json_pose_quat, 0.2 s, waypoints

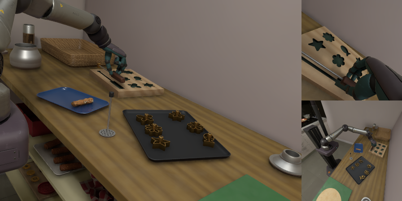R 675 408 80, 8 -4 -100, 99 -14 8, 17, tips 16 30 124, 25 62 125, 6 62 125, -10 43 55, -22 42 50. Base. Camera -29 -574 412, 65 68 -34, 75 -64 15
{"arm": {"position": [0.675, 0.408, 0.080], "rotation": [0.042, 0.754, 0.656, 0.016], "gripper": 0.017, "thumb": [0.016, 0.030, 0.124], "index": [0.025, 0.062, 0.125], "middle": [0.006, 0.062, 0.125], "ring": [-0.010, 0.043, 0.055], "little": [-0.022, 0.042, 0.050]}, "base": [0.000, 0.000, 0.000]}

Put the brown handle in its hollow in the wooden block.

{"arm": {"position": [0.677, 0.412, 0.075], "rotation": [0.042, 0.754, 0.655, 0.017], "gripper": 0.002, "thumb": [0.017, 0.046, 0.120], "index": [0.023, 0.054, 0.123], "middle": [0.006, 0.055, 0.122], "ring": [-0.010, 0.044, 0.055], "little": [-0.021, 0.041, 0.051]}}
